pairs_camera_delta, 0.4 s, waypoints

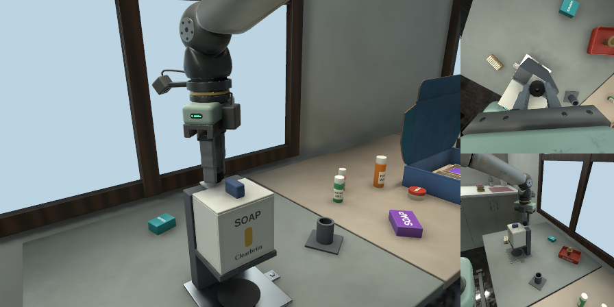R -26 30 531, 4 95 32, 31 -31 90, 31. Camera 413, -4 -95 -31

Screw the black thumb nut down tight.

position x=-1 y=-1 z=-1 rotation rx=+0.3 ry=+6.6 rz=+2.2 grip=-30
